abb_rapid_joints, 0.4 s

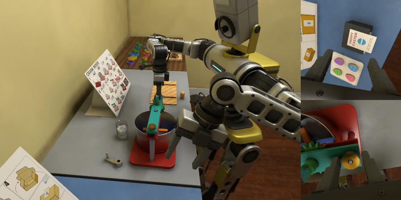R joints 90 40 -80 126 -84 97 -77, 332 -114 203, 0 1 -100, -30 -95 -1, 39. L joints 126 85 -101 115 -88 92 -79, 404 390 302, 38 -1 -93, -87 33 -36, 64. Torso joints 471. Base. Camera 567 745 705, -19 -84 -52, -98 22 0
T_ROB_R: MoveAbsJ [90.5,40.2,-80.3,125.5,-84.1,97.3,-76.9], vmax, fine, tool0;
T_ROB_R: g_MoveTo 38.9;
T_ROB_L: MoveAbsJ [125.5,85.2,-100.8,115.0,-87.5,91.7,-79.4], vmax, fine, tool0;
T_ROB_L: g_MoveTo 63.9;
Set_torso [471.4];
Set_base [0.0,0.0,0.0];

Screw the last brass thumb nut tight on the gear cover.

T_ROB_R: MoveAbsJ [89.2,40.0,-78.8,125.4,-84.4,98.5,-131.3], vmax, fine, tool0;
T_ROB_L: MoveAbsJ [125.6,85.1,-100.7,114.9,-87.4,91.8,-79.4], vmax, fine, tool0;
Set_torso [470.5];
